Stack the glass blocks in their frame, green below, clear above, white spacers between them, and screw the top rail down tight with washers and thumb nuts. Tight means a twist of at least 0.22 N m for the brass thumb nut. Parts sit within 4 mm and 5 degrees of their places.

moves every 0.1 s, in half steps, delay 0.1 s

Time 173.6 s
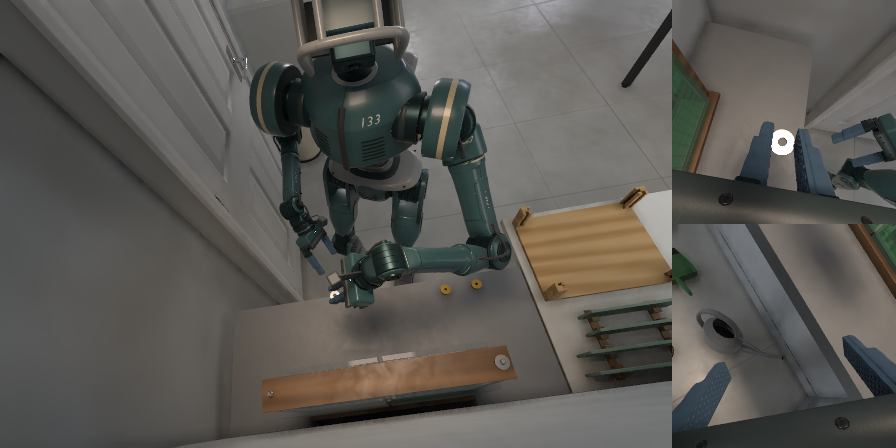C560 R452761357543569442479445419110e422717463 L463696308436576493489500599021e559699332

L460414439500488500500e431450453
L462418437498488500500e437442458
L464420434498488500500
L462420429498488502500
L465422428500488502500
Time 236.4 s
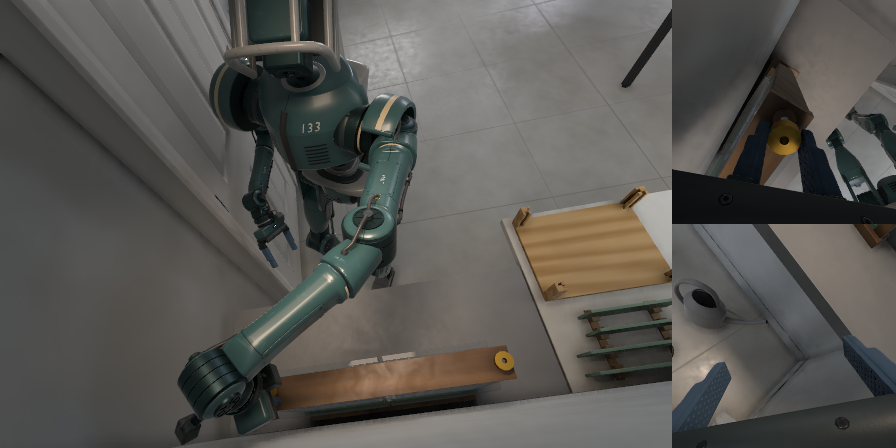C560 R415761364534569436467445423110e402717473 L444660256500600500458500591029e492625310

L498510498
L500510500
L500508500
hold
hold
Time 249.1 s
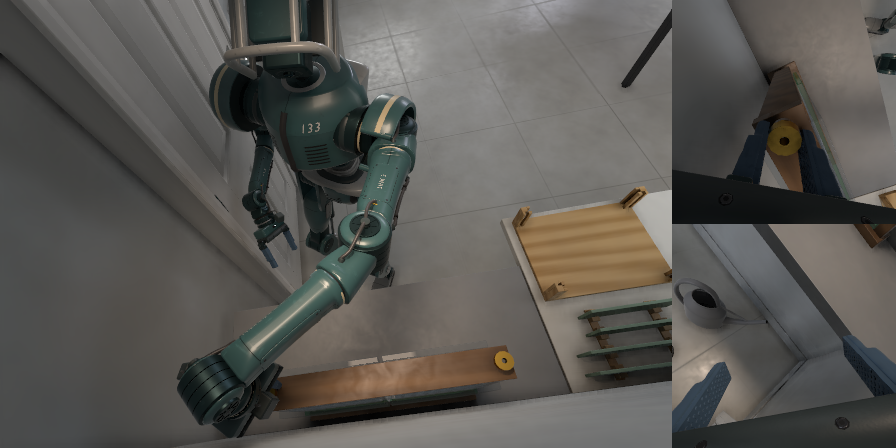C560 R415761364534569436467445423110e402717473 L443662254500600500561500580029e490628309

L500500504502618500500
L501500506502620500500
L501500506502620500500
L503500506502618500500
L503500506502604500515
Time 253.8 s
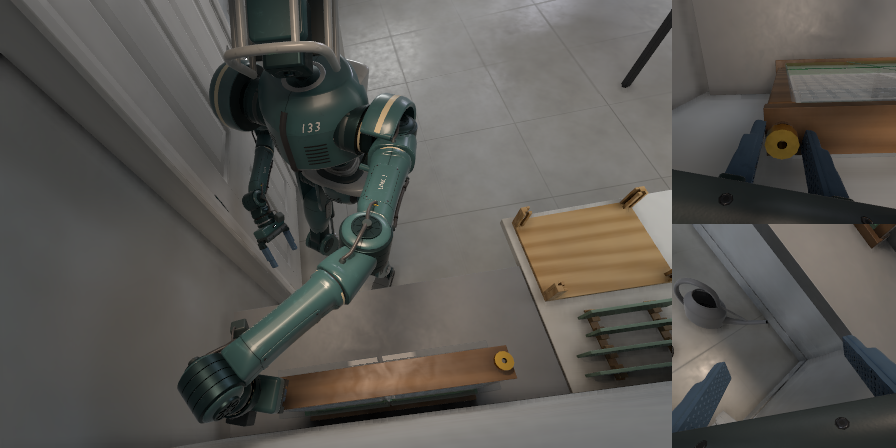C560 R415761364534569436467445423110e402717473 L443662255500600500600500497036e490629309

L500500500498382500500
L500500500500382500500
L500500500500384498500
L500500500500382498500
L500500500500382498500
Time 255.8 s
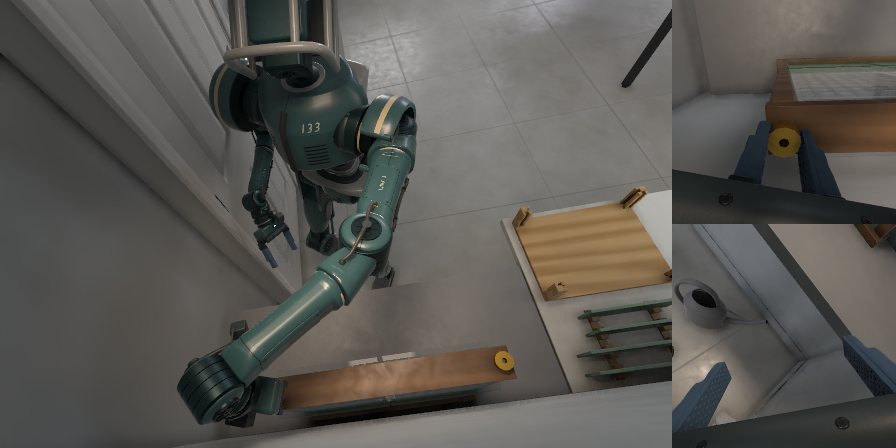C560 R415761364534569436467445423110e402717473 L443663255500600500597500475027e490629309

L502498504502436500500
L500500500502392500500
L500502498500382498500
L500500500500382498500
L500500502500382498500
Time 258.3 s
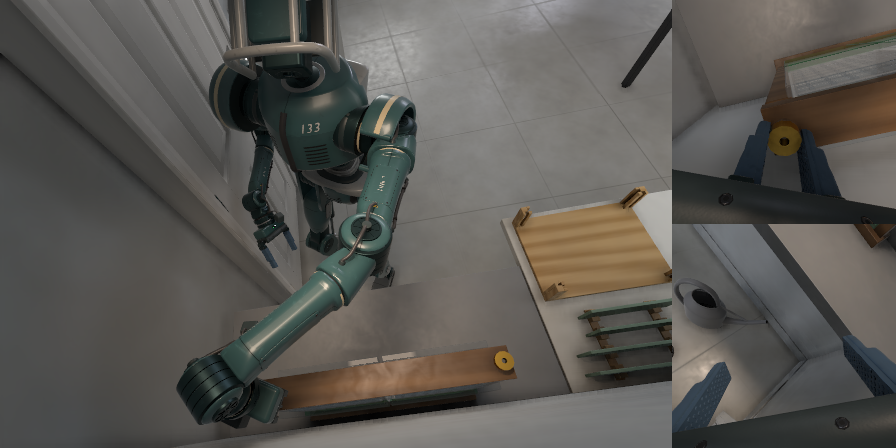C560 R415761364534569436467445423110e402717473 L442662254500600500590500457027e490629309

hold
hold
L502498502500500500500
hold
hold
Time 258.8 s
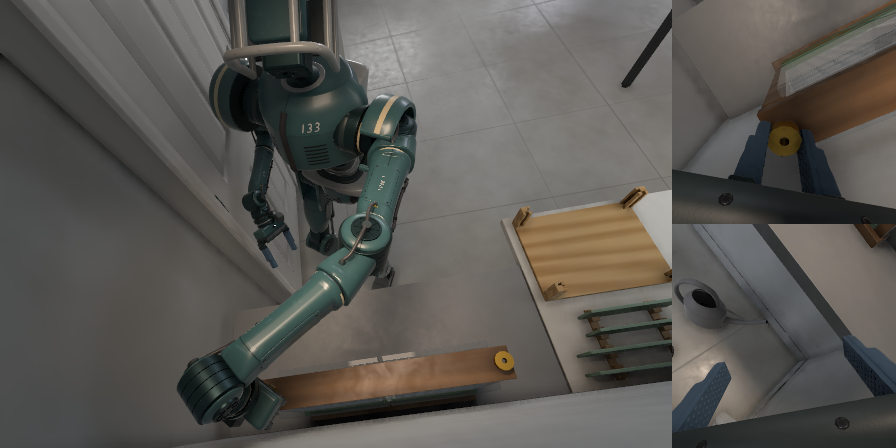C560 R415761364534569436467445423110e402717473 L442662254499600500584500446027e490630309

hold
L500500500500500500500
hold
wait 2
L502500502500492500514
L502498504502452498508
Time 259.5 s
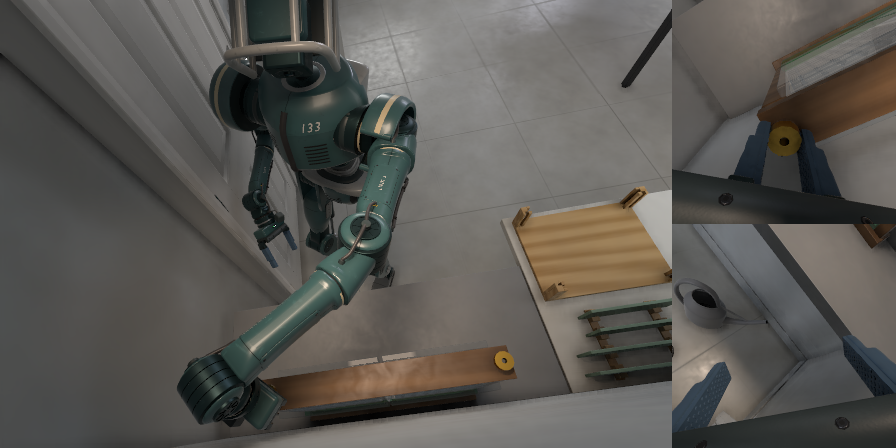C560 R415761364534569436467445423110e402717473 L442662254499600499584500446027e489630309

L504498504502408498500
L502500502500388498500
L502500500500384500500
L500500500500382500500
L500500500500380500500
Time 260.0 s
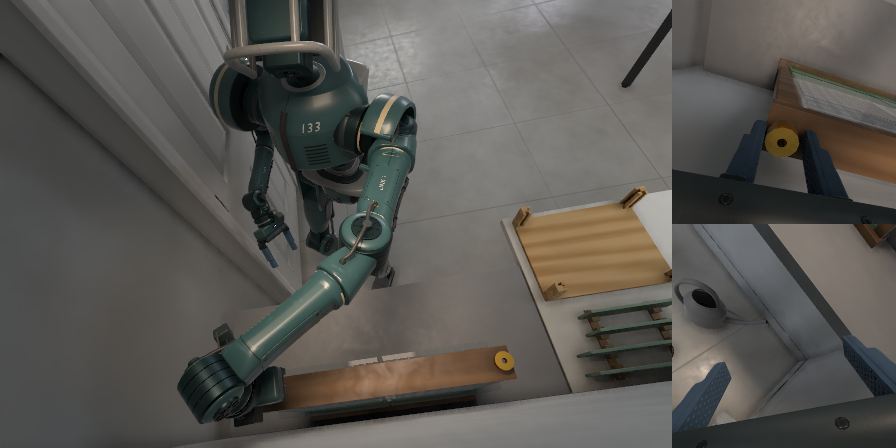C560 R415761364534569436467445423110e402717473 L443662255500600500596500529035e490629309

L500500500500382498500
L500500500500382498500
L500500500500382498500
L500500500498382500500
L500500500498382500500
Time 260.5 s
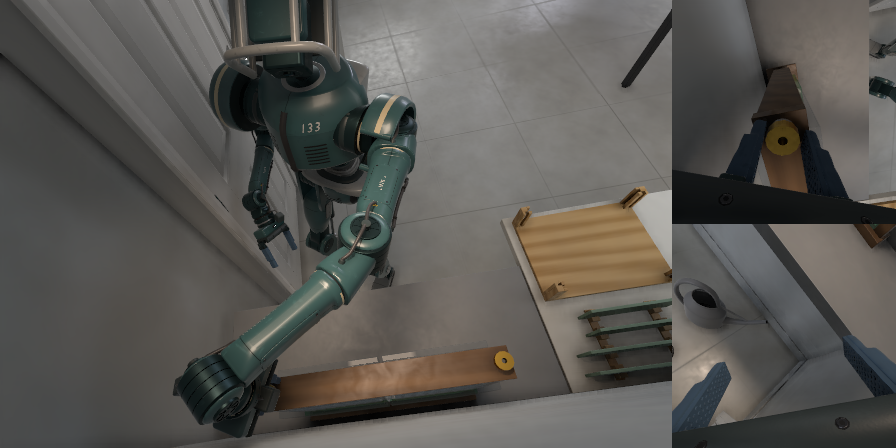C560 R415761364534569436467445423110e402717473 L443662255500600501520499598035e490629309

L500500500500398500489
L500500500500478500500
L498500500500564500500
L498500502500608500500
L498500502502618500500
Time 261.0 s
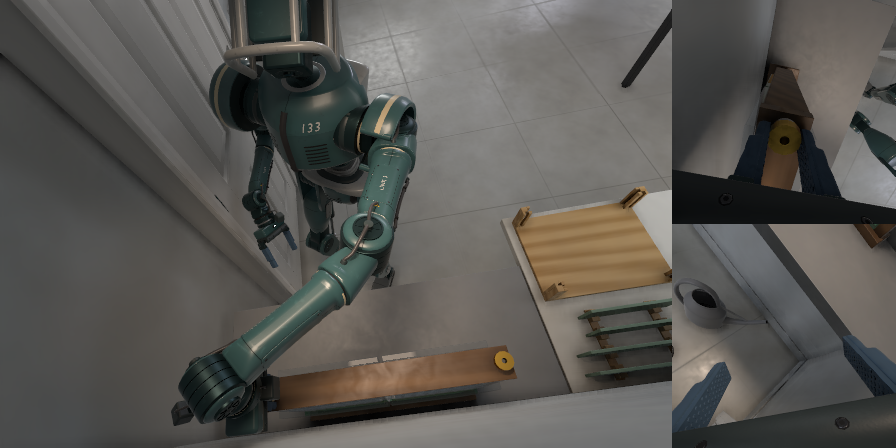C560 R415761364534569436467445423110e402717473 L443662255500600500500500600027e490629309

L498500502502620500500
L498500504502620502500
L498500504502620502500
L501500506502620502500
L501500506500620500500
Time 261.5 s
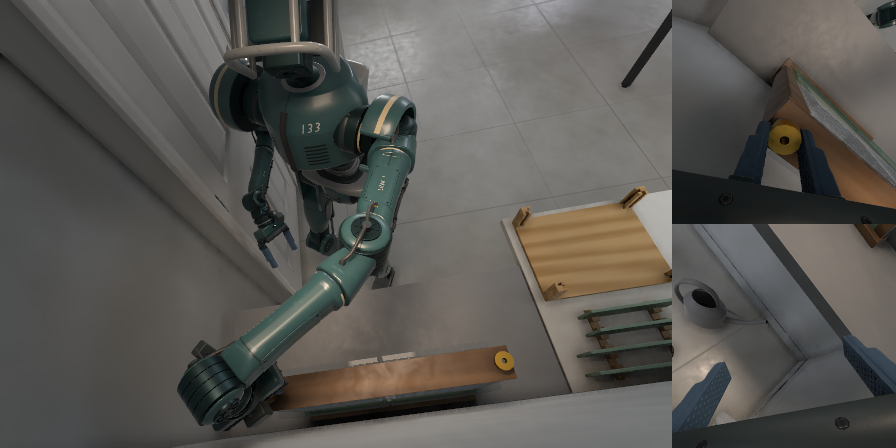C560 R415761364534569436467445423110e402717473 L443662254500600500588500548027e490629309

L501500506502618500500
L503500506502620500500
L503500506502604500514
L505500506502522500508
L502500504502436500500
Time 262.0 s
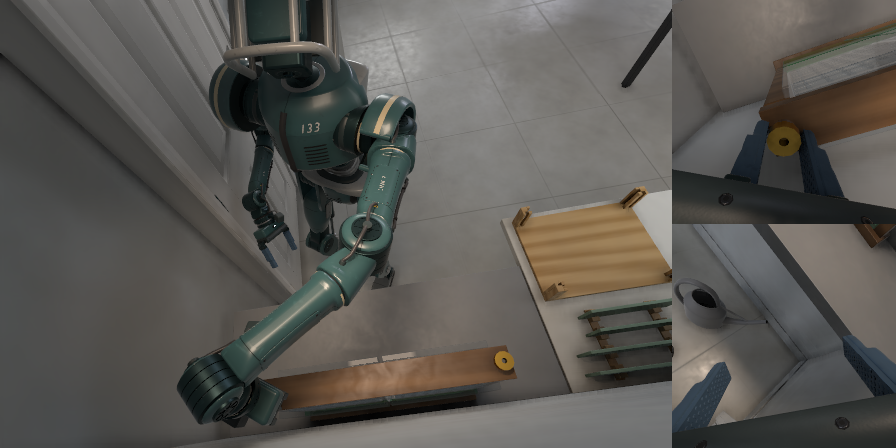C560 R415761364534569436467445423110e402717473 L443662255500600500589500455035e490630309

L500500500500390498500
L498500500500384498500
L500498500500382498500
L502500500500382500500
L500500500500382500500
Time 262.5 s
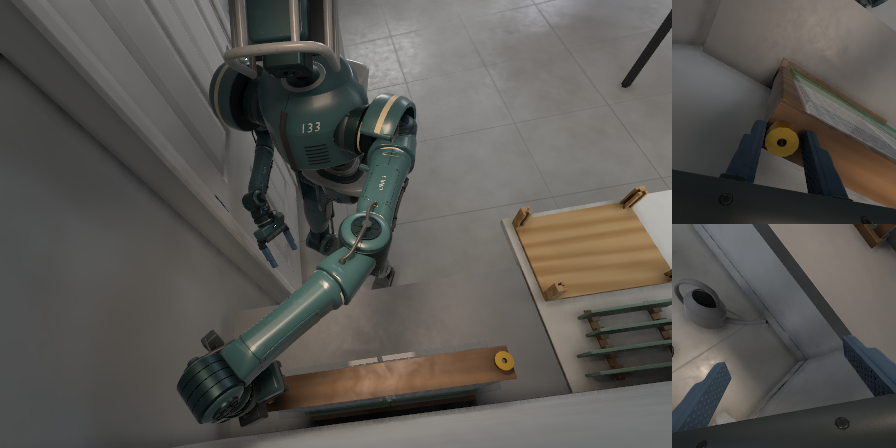C560 R415761364534569436467445423110e402717473 L443662255500600501587500549035e490630309

L500500500500382500500
L500500500500384498500
L500500500500384498500
L500500500498382498500
L500500500498396498489
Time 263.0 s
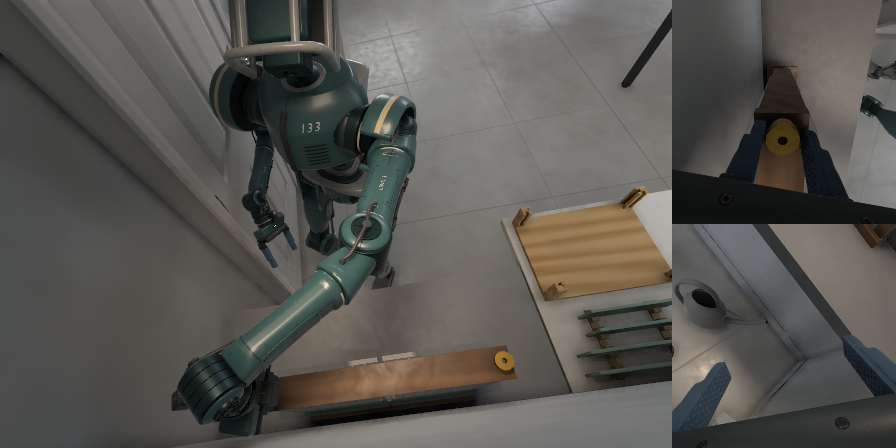C560 R415761364534569436467445423110e402717473 L443662255500600501499499600035e490630309

L500500500500478500500
L500500500500564502500
L498500500500608502500
L498500502502618500500
L498500502502622500496
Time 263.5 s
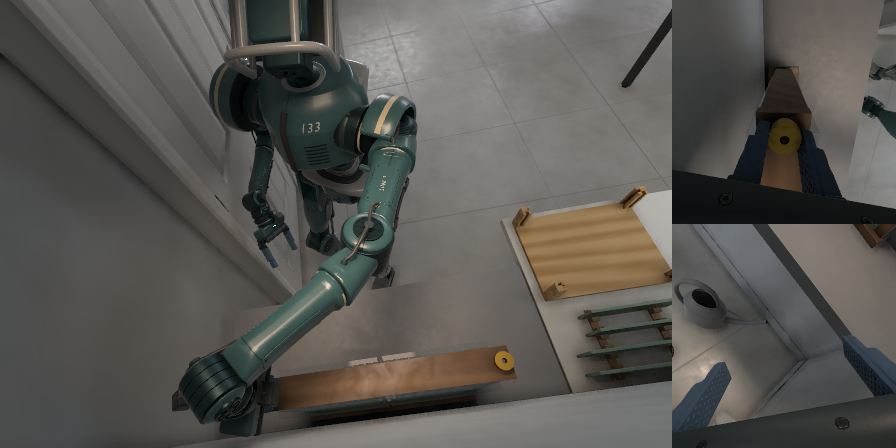C560 R415761364534569436467445423110e402717473 L443662255500600500520500598028e490630309

L498500504500620500500
L500500504500618502500
L500500504502618502500
L500500504502620500500
L502500504502618500500
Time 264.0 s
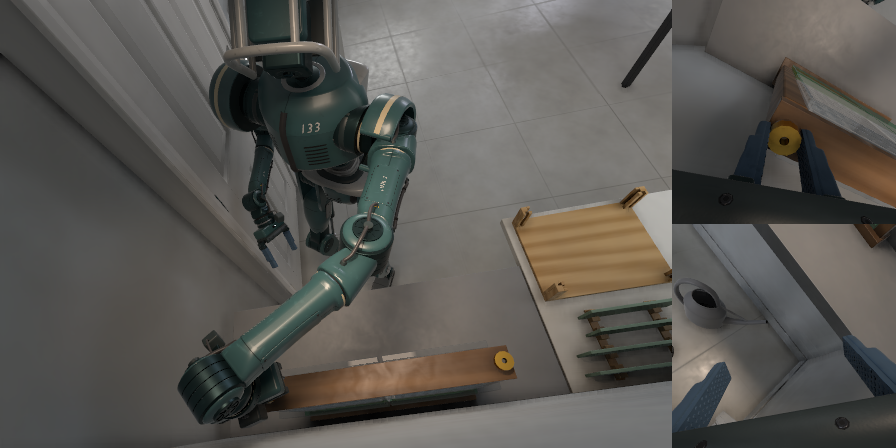C560 R415761364534569436467445423110e402717473 L443662254499600500596501528027e490630309

L503500506502620500500
L503500506502610500500
L503500506502570500500
hold
hold
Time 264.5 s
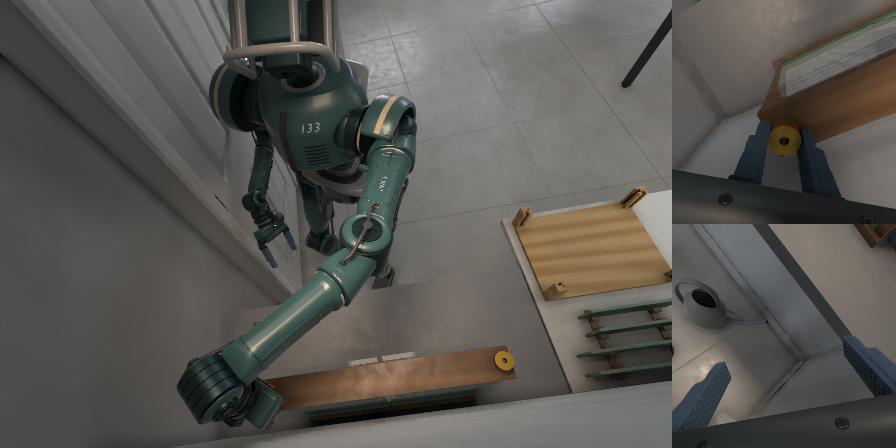C560 R415761364534569436467445423110e402717473 L442662254499600500584500447027e490630309

hold
L502498502500500500500
hold
hold
hold
L500500500500500500500
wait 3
L502500504502452498515
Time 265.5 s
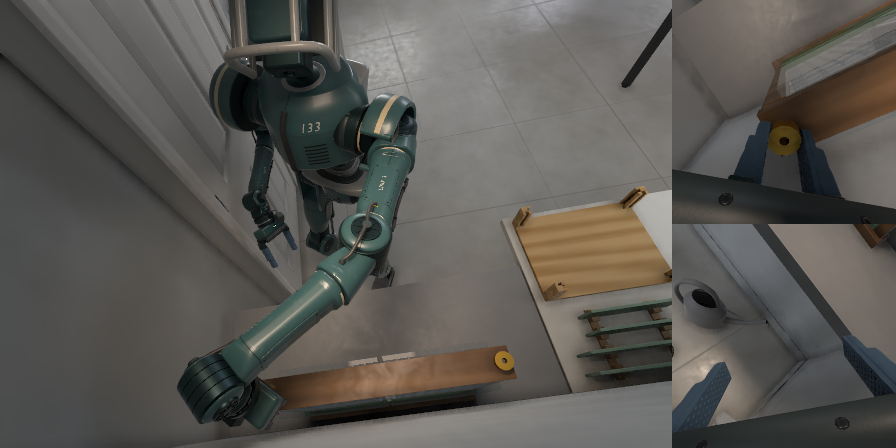C560 R415761364534569436467445423110e402717473 L442662254499600499584500446027e490630309

L504500504502404498509
L504500504502384498500
L502498502500380500500
L500500500500382500500
L500500500500384498500
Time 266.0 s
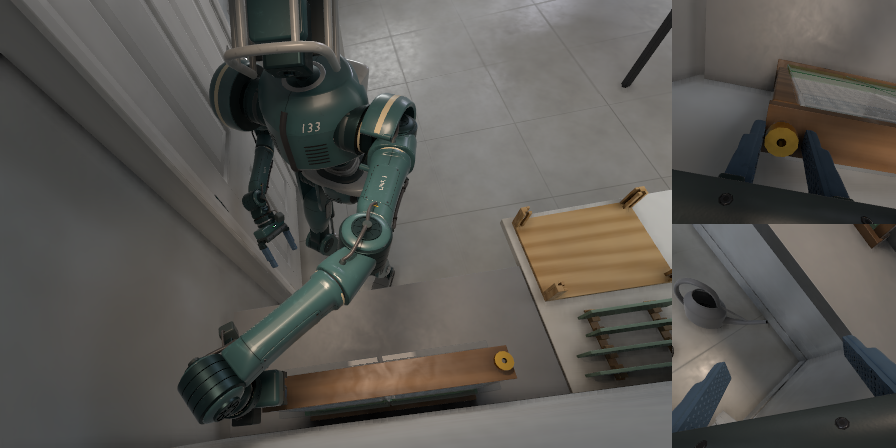C560 R415761364534569436467445423110e402717473 L443662255500600501598500519036e490630309

L500500500500382498500
L500500500498382498500
L500500500498380500500
L500500500500382500500
L500500500500384500500
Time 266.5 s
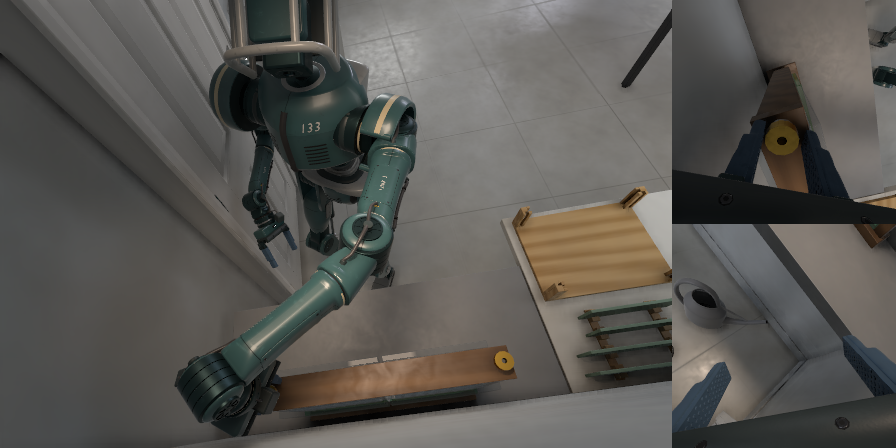C560 R415761364534569436467445423110e402717473 L443662255500600500530500595036e490630309

L498500500500400498488
L500500500500476500500
L500500500500564500500
L500500502500610502500
L500500502500620502500
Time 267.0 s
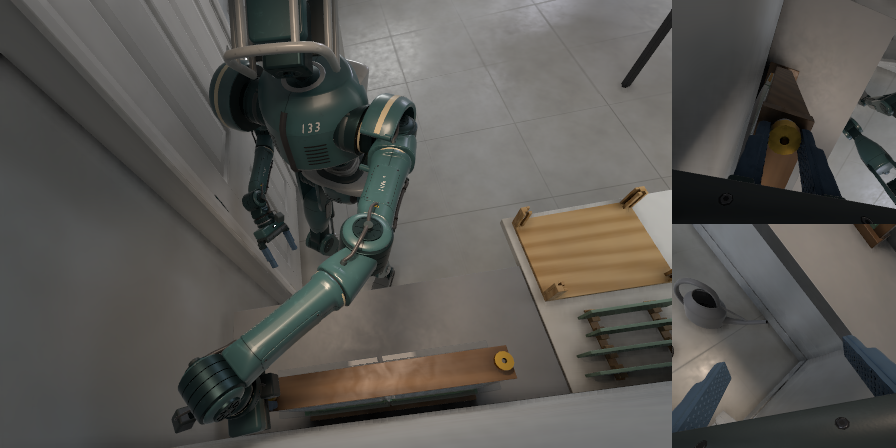C560 R415761364534569436467445423110e402717473 L443662255500600500489500599027e490630309

L500500502502620500500
L500500504502620500500
L500500504502620500500
L500500504502620500500
L501500506502620502500
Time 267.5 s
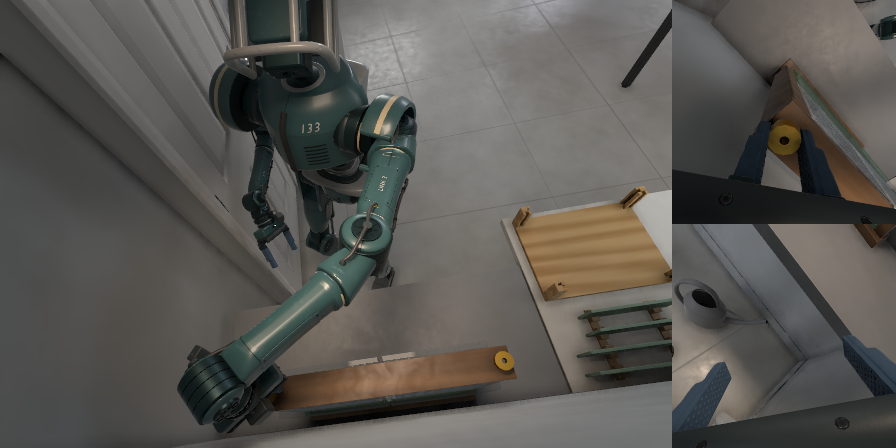C560 R415761364534569436467445423110e402717473 L443662254500600500582500557027e490630309

L503500506502620502500
L503498506502618500500
L503498506502604500514
L503498506502526500508
L502498504500436500500
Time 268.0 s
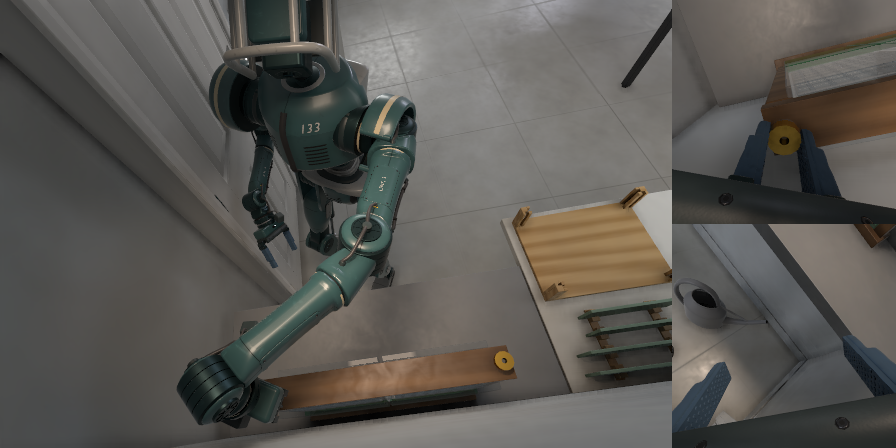C560 R415761364534569436467445423110e402717473 L443662255500600500591500458031e490630309

L502502500500390498500
L500502498500384498500
L500500500500384498500
L500498500500382500500
L500500500500382500500
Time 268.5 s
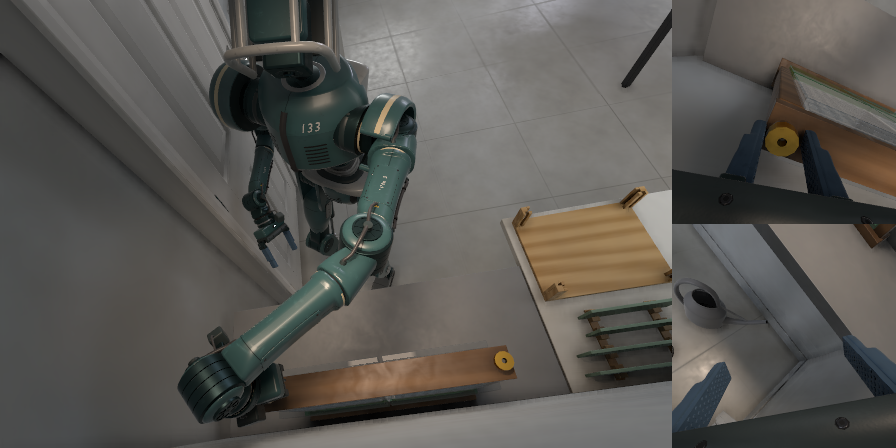C560 R415761364534569436467445423110e402717473 L443662255500600500592500539035e490630309

L500500500500382500500
L500500500500382498500
L500500500500380498500
L500500500500382498500
L500500500500398500489
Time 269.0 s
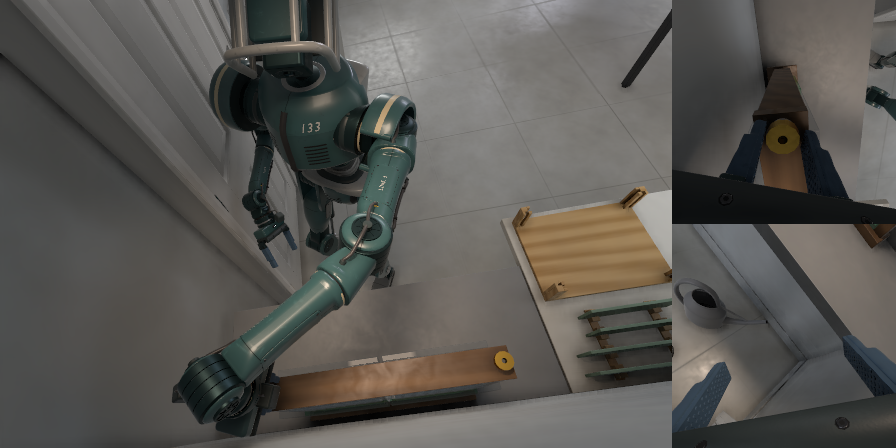C560 R415761364534569436467445423110e402717473 L443662255500600501510499600035e490630309

L500500500500478500500
L500500500500564500500
L500500502500610500500
L500500502500618502500
L500500502500620502496
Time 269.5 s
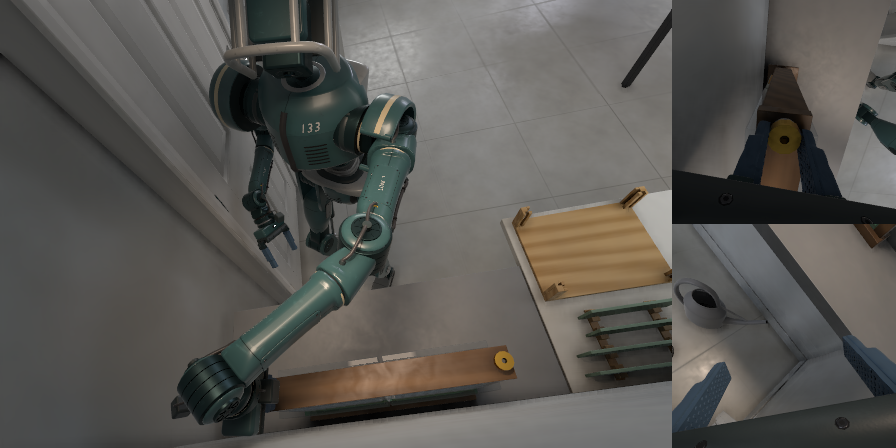C560 R415761364534569436467445423110e402717473 L443662255500600500510500599028e490630309

L500500504500618502500
L500500504502618500500
L500500504502620500500
L502500504502620500500
L502500504502620500500
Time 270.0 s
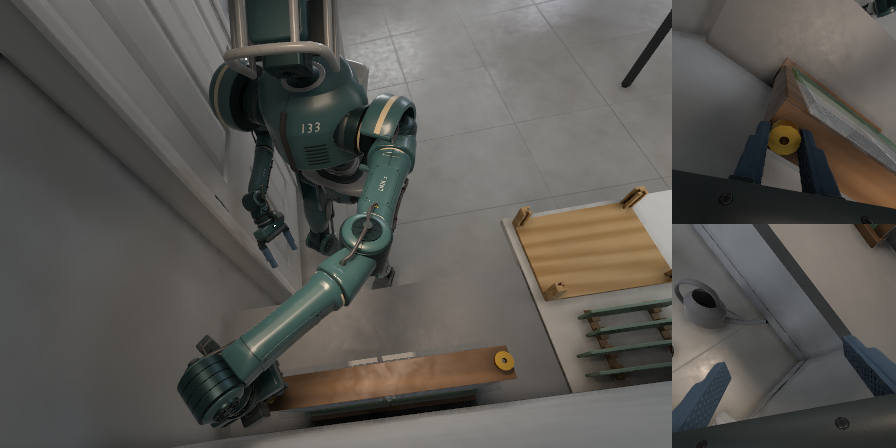C560 R415761364534569436467445423110e402717473 L443662255499600500592501539027e490630309

L502500504502618500500
L502500504502612500500
L502500504502572500500
L504500504502530500500
hold
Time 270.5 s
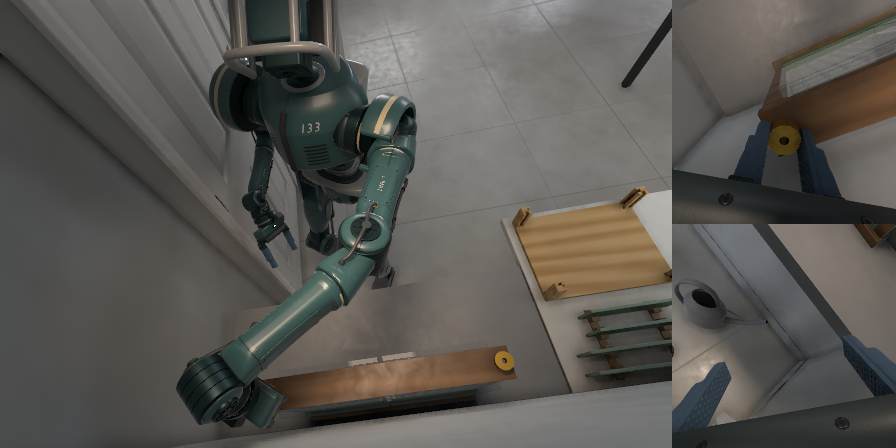C560 R415761364534569436467445423110e402717473 L442662255500600500586500448027e489630309

hold
L502500502500500500500
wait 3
L500500500500500500500
hold
hold
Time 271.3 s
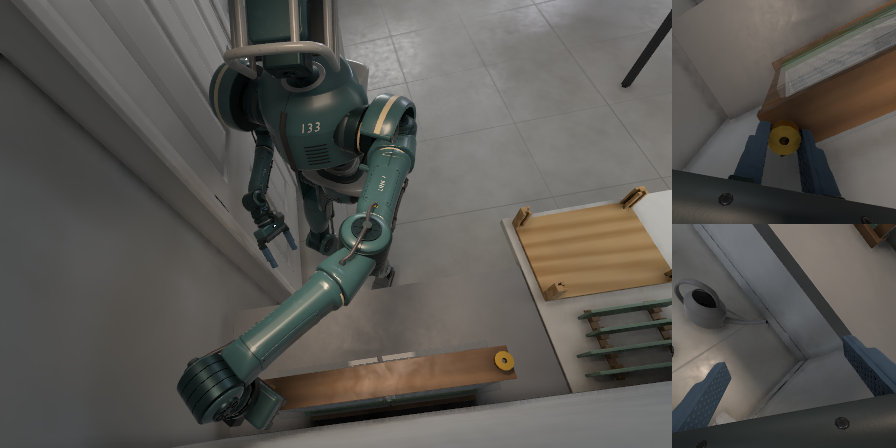C560 R415761364534569436467445423110e402717473 L442662255499600500584500446027e490630309

hold
L502500502500492500514
L502500502502452498509
L502500504502408498500
L500498502500386498500
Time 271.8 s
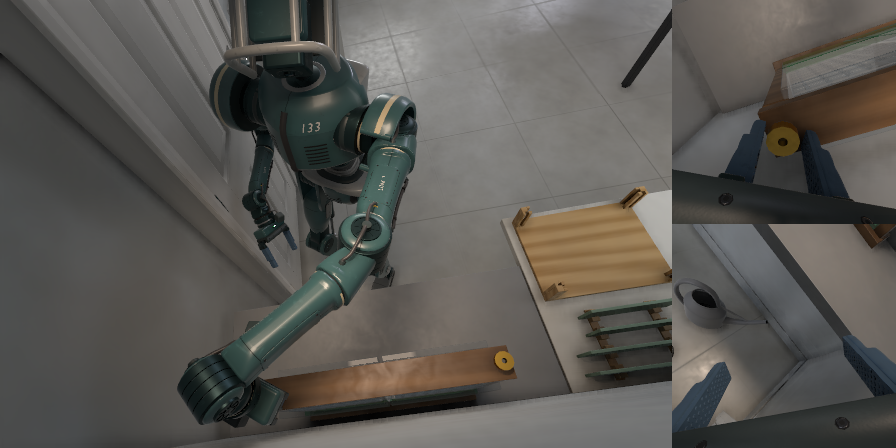C560 R415761364534569436467445423110e402717473 L443662255500600501594500466036e489630309

L502498500498382500500
L502500500498382500500
L500502500500382500500
L500502500500382500500
L498500500500382498500
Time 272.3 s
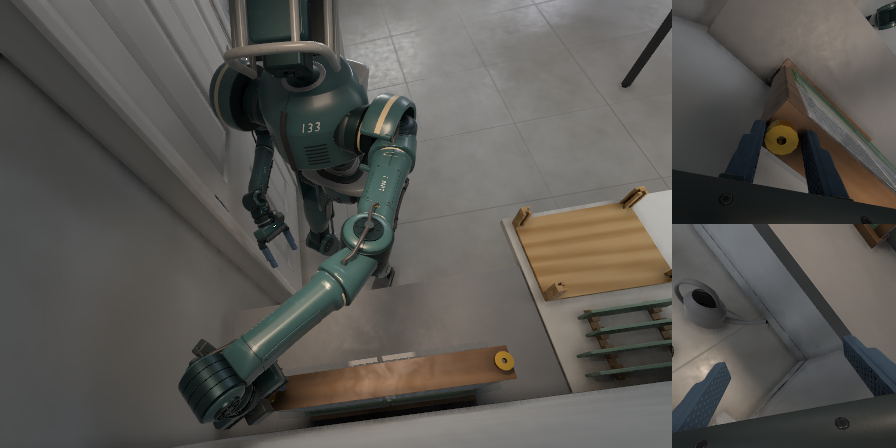C560 R415761364534569436467445423110e402717473 L443662255500600500574500567036e490630309

L500500500500382498500
L500498500500382500500
L500500500500382500500
L500500500500398500488
L500500500500478500500
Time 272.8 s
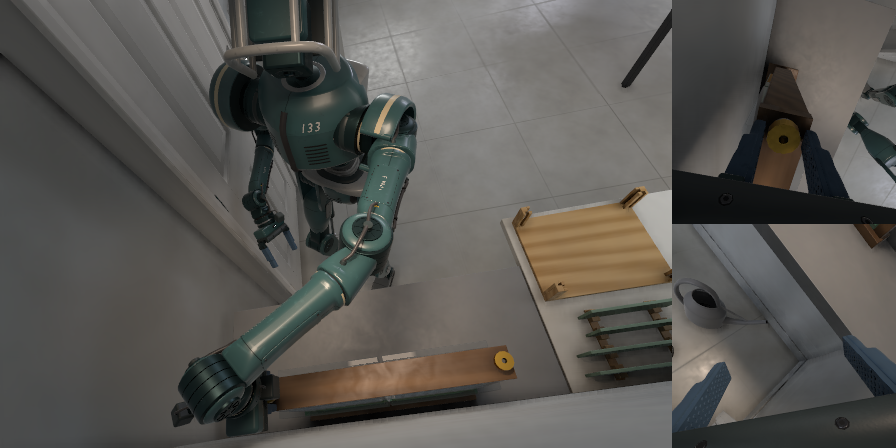C560 R415761364534569436467445423110e402717473 L443662255499600501478499598036e490630309

L500500500500564500500
L500500502500610500500
L498500502500618500500
L498500502500620502500
L498500504502620502500
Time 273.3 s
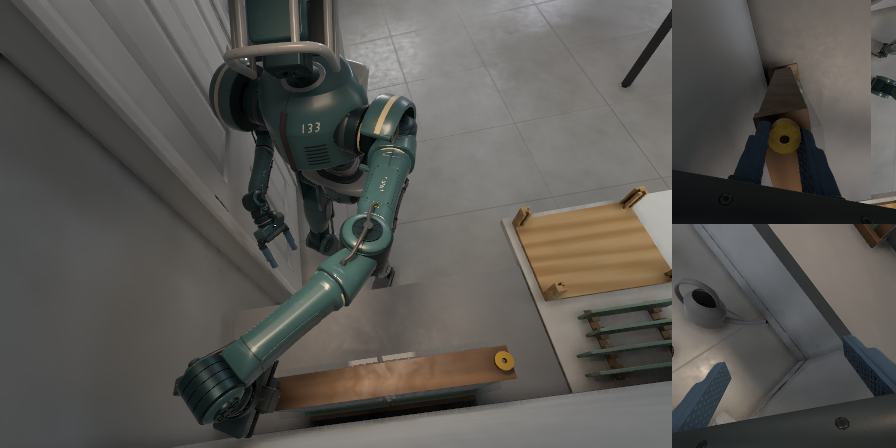C560 R415761364534569436467445423110e402717473 L443662255500600500541500591027e490630309

L498500504502618502500
L501500506502620500500
L501500506502622500500
L502498500500464500500
hold
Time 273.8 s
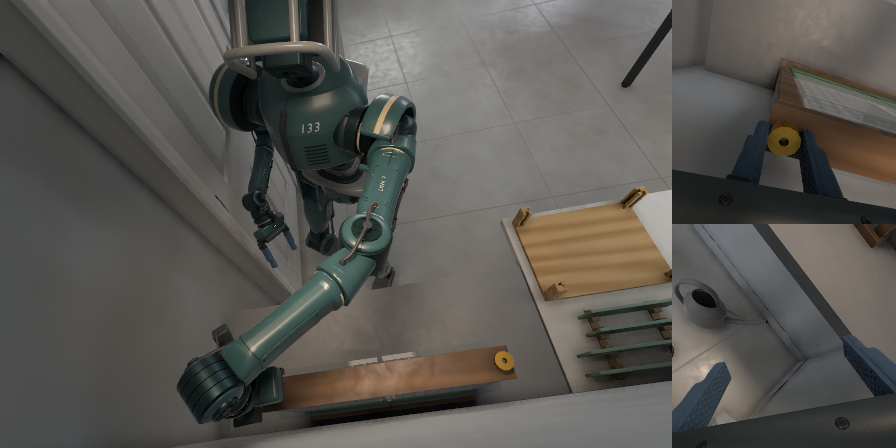C560 R415761364534569436467445423110e402717473 L443662255500600500599500515029e490630309

hold
hold
hold
L502500500500500500490
hold
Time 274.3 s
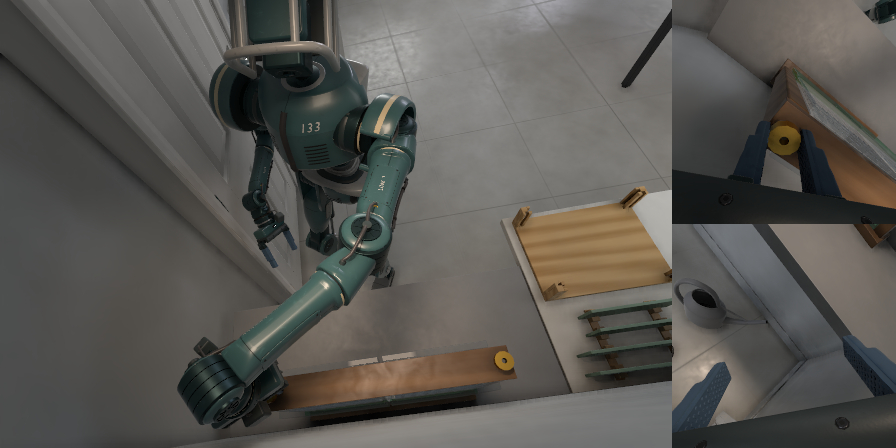C560 R415761364534569436467445423110e402717473 L443662255499600500585501553028e490630309

hold
hold
L502500500500502498500
L502500500500506500500
L502500500500510500500
L502500500500512500500
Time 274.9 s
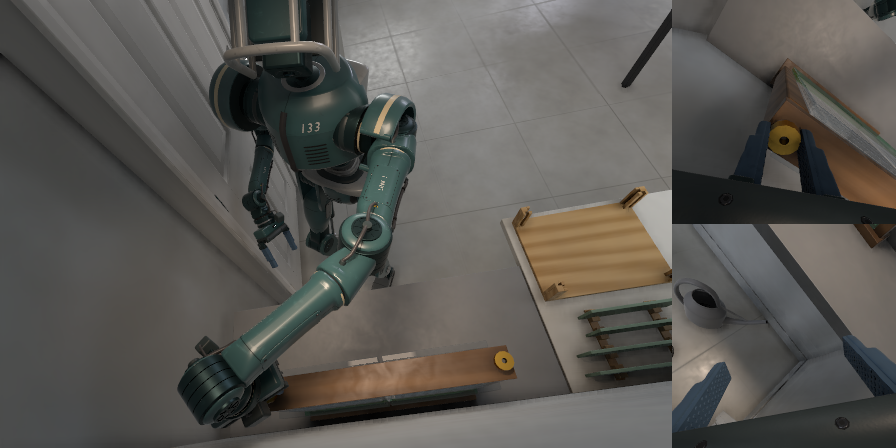C560 R415761364534569436467445423110e402717473 L443662255499600500587501550027e490630309

L502500500500512500500
hold
hold
L502500500500510498500
L502500500500516498500
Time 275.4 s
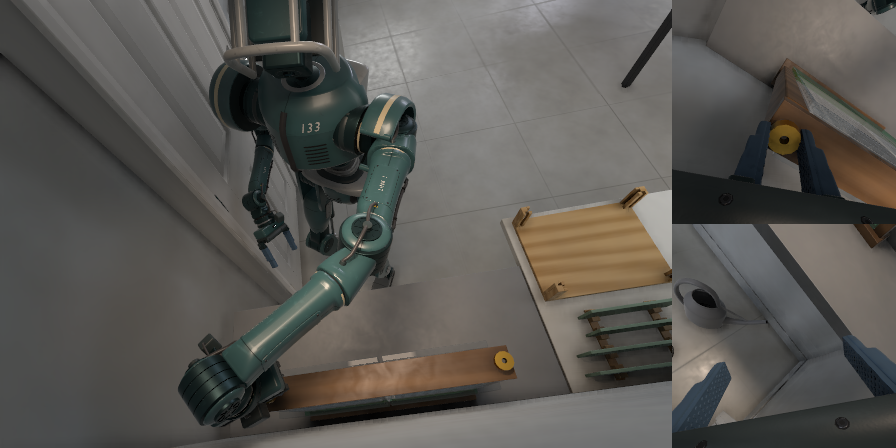C560 R415761364534569436467445423110e402717473 L443662254499600500589501545027e490630309

hold
L502500502500506500500
hold
hold
L502500502500502500515
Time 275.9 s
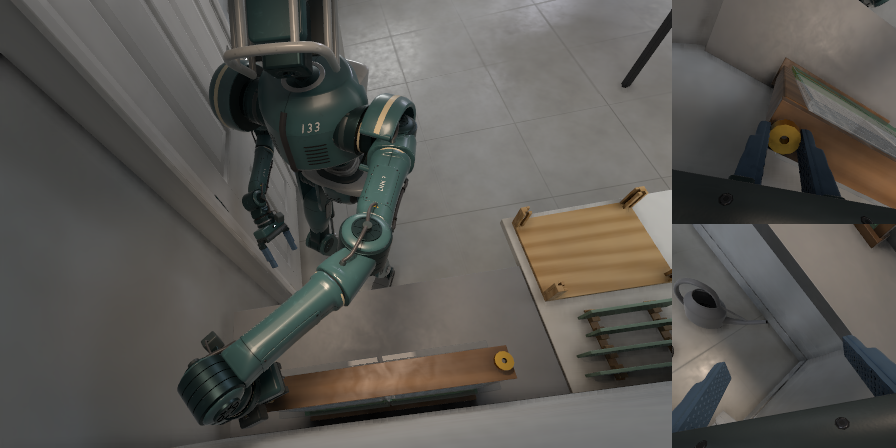C560 R415761364534569436467445423110e402717473 L443662254499600500592501540027e490630309

L502500502500502500513
hold
hold
hold
hold
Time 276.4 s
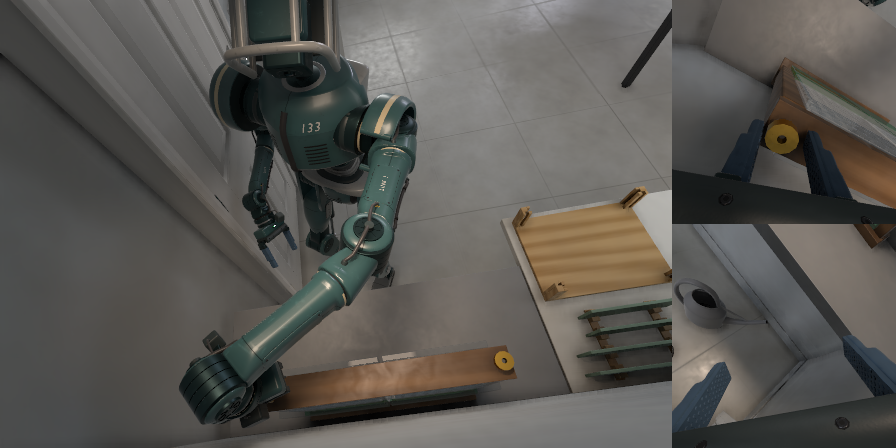C560 R415761364534569436467445423110e402717473 L443662255499600500592501539040e490630309

hold
L503466508502496502500
L508436519504490504505
L517444539508480505500
L527476556515472509504e581494487
L534494561517468511500e601496489
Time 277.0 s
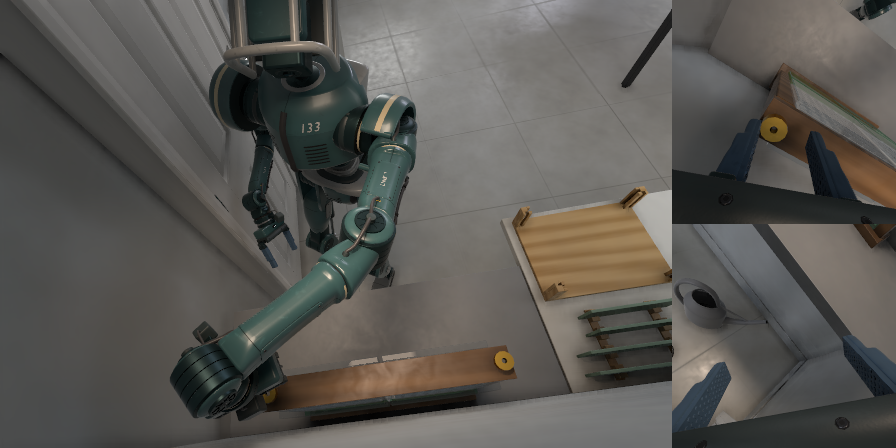C560 R415761364534569436467445423110e402717473 L445653259497600503589501546045e493626309

L536498567517466511504e606494497
L532496571517466513500e598504499
L532496569517466513504e593512504
L532498565517466515500e589516508
L530496564515466515500
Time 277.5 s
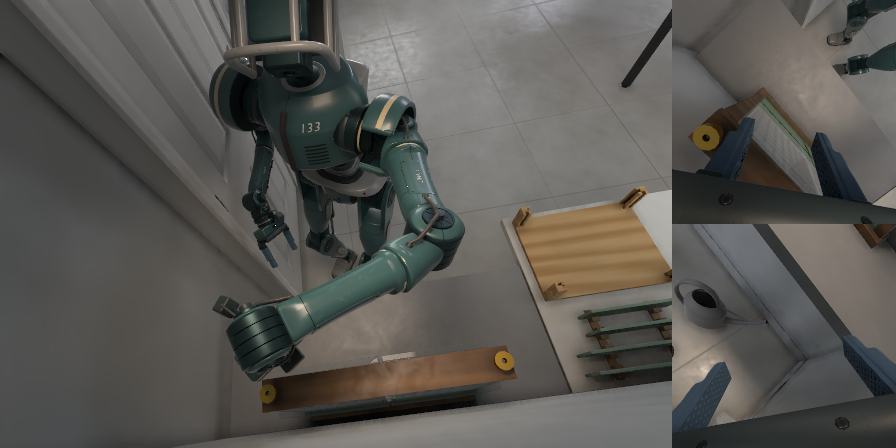C560 R415761364534569436467445423110e401717473 L453652276484598514571502570057e519627308

L530496566513466515500
L530494566512466517500
L530496564512466517500
L529496560512468517503
L525496552509472515500
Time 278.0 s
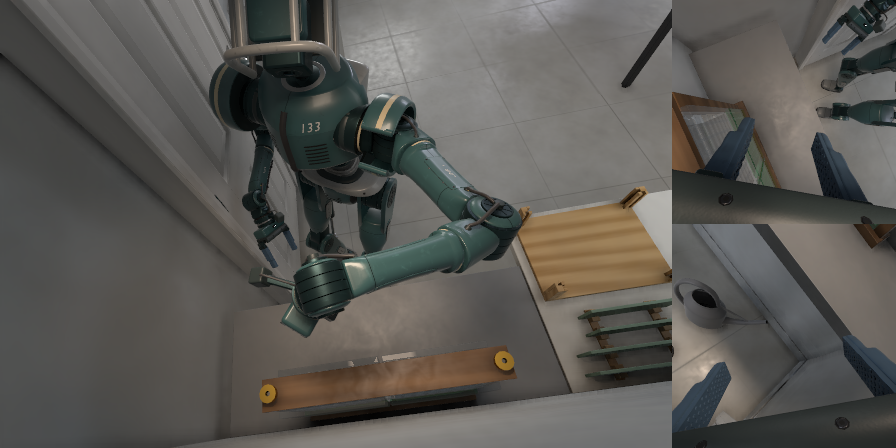C560 R415761364534569436467445423110e401717473 L461651293465592517546502589057e542632314

L520496540507478511500
L510498523505488508500
hold
hold
hold
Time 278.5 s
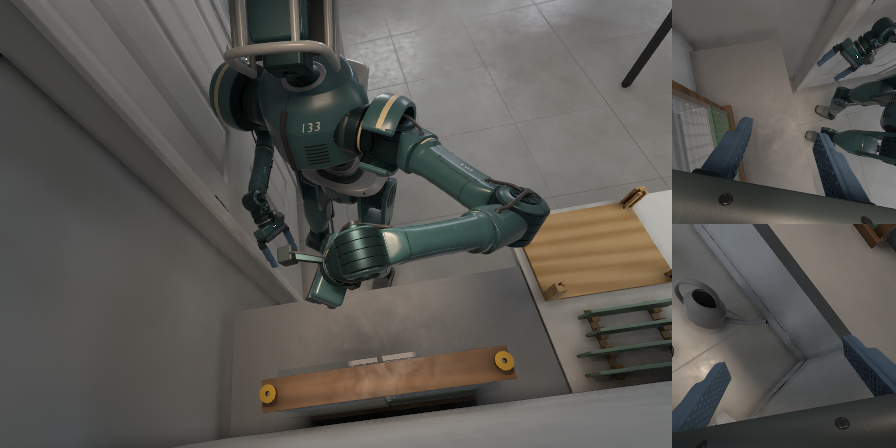C560 R415761364534569436467445423110e402717473 L465650302454588515531501595060e553635320

hold
hold
hold
hold
hold
